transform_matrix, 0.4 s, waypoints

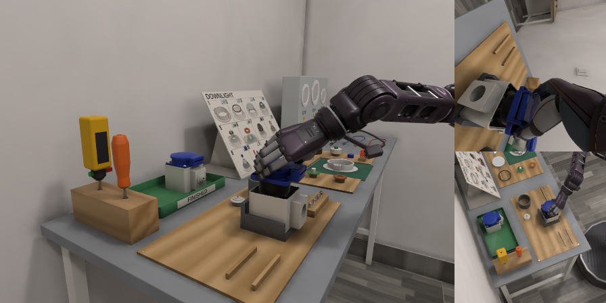R 514 -18 119, 69 -4 -73, 2 100 -3, 63, tips 12 2 105, 14 79 105, 3 78 106, -9 79 102, -23 73 92. Base. Camera 131 372 283, 80 -56 -23, -57 -82 0
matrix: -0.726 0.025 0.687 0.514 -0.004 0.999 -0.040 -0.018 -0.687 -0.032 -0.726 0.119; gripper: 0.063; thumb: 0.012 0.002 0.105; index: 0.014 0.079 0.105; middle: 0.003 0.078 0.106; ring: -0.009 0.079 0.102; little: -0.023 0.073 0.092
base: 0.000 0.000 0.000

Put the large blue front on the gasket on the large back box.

matrix: -0.729 0.021 0.684 0.514 -0.013 0.999 -0.044 -0.018 -0.684 -0.041 -0.728 0.113; gripper: 0.048; thumb: 0.014 0.031 0.103; index: 0.014 0.064 0.106; middle: 0.003 0.069 0.105; ring: -0.008 0.075 0.102; little: -0.023 0.074 0.092
base: 0.000 0.000 -0.001
